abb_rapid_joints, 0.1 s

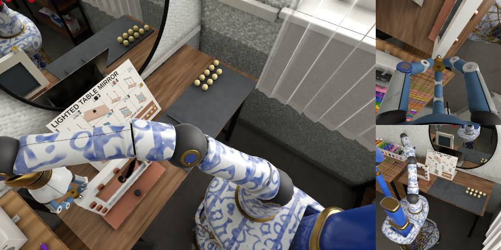R joints -24 46 41 43 -28 98 -129, 503 361 317, -1 1 -100, -100 1 1, 20, tips 0 -18 145, 17 9 145, -15 9 145. Torso joints 468. Base. Camera 171 277 905, 30 -41 -86, -80 -60 0
MoveAbsJ [-23.6,46.0,41.0,43.1,-27.9,97.7,-129.1], vmax, fine, tool0;
g_MoveTo 20.5;
Set_thumb [0.0,-18.2,145.2];
Set_index [16.5,8.7,145.4];
Set_middle [-15.4,9.0,145.2];
Set_torso [468.5];
Set_base [0.0,0.0,0.0];

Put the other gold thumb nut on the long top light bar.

MoveAbsJ [-23.2,45.7,41.1,44.1,-27.7,97.0,-128.9], vmax, fine, tool0;
g_MoveTo 5.7;
Set_thumb [0.0,-2.8,137.7];
Set_index [-4.8,-3.9,132.4];
Set_middle [5.3,-1.4,133.1];
Set_base [0.1,-0.1,0.0];
